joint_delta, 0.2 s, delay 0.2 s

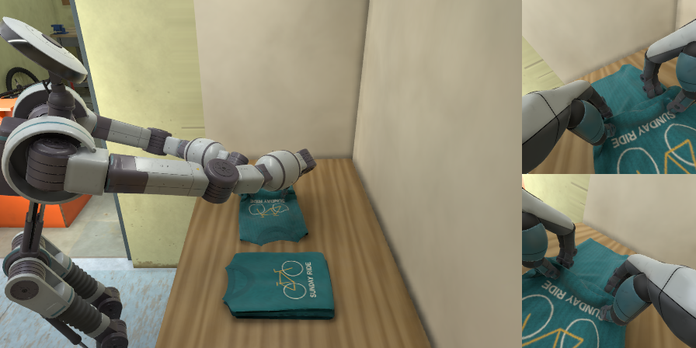R joints 90 6 -72 31 106 -65 -59, 894 53 54, -15 10 -98, 29 96 6, 32, tips 21 32 154, 30 84 154, 5 84 155. L joints 76 25 -72 93 20 -110 125, 764 103 55, 18 -2 -98, -38 -92 -6, 3, tips 23 -49 151, 30 -72 154, 7 -72 154. Torso joints 499. Base. Camera 163 -1316 994, 36 80 -48, 91 -42 -1

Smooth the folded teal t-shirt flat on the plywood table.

R497496502491500501493507t500497500i500502500m500503500 L500500500500500500500497t502476490i499519493m500509496 B500500500
